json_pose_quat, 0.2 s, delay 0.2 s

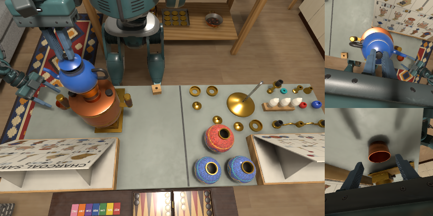R 376 -348 66, 15 56 -82, -96 26 0, 71. L 467 -92 445, 27 1 -96, 0 -100 -1, 14. Base. Camera 777 129 770, -43 4 -90, 3 100 2
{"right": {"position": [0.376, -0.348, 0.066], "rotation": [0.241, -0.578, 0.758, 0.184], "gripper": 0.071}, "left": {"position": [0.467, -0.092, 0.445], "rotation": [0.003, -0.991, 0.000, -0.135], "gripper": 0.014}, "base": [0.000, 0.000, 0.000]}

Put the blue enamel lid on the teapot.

{"left": {"position": [0.467, -0.093, 0.432], "rotation": [0.005, -0.991, 0.000, -0.136], "gripper": 0.000}}
